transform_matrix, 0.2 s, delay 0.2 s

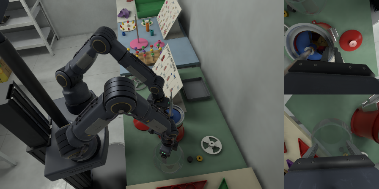R 447 -261 133, 0 0 -100, 65 76 0, 95. L 481 -42 169, 3 -3 -100, -76 65 -4, 18. Base. Camera 299 -638 1050, 11 65 -75, 96 -27 -10
right matrix: -0.756 0.654 -0.002 0.447 0.654 0.756 0.002 -0.261 0.002 0.000 -1.000 0.133; gripper: 0.095
left matrix: -0.647 -0.762 0.031 0.481 -0.762 0.646 -0.029 -0.042 0.002 -0.043 -0.999 0.169; gripper: 0.018
base: 0.000 0.000 0.000

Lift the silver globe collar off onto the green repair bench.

right matrix: -0.756 0.654 -0.001 0.448 0.654 0.756 0.002 -0.259 0.002 0.000 -1.000 0.134; gripper: 0.088
left matrix: -0.647 -0.762 0.034 0.481 -0.763 0.646 -0.032 -0.042 0.003 -0.046 -0.999 0.170; gripper: 0.000
base: 0.000 0.000 0.001
